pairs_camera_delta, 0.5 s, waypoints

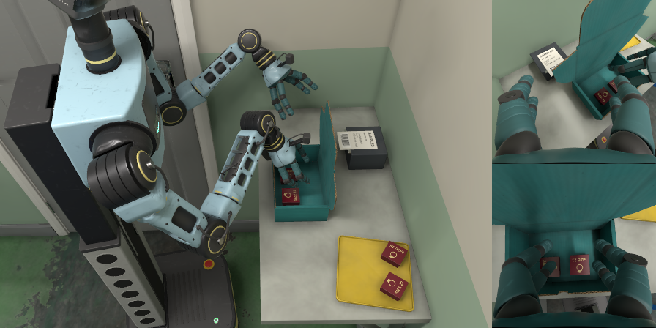R 153 20 1177, 56 55 62, -6 78 -63, 59, tips 19 -38 131, 19 37 131, -19 37 131, -19 -37 131. L 154 -186 1225, 65 74 18, -59 64 -49, 112, tips 19 66 131, 19 -66 131, -19 -66 131, -19 66 131. Base. Camera 1051, -5 -63 -77

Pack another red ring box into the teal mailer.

R: position x=+30 y=+144 z=-123 rotation rx=-1.9 ry=+17.9 rz=-0.3 grip=+3 thumb thumb_x=+0 thumb_y=+0 thumb_z=+0 index index_x=+0 index_y=+2 index_z=+0 middle middle_x=+0 middle_y=+2 middle_z=+0 ring ring_x=+0 ring_y=-2 ring_z=+0 | L: position x=+0 y=+0 z=-1 rotation rx=+0.2 ry=+0.0 rz=+0.0 thumb thumb_x=+0 thumb_y=+0 thumb_z=+0 index index_x=+0 index_y=+0 index_z=+0 ring ring_x=+0 ring_y=+0 ring_z=+0 | base forward=+0 left=+0 turn_left=+0.0
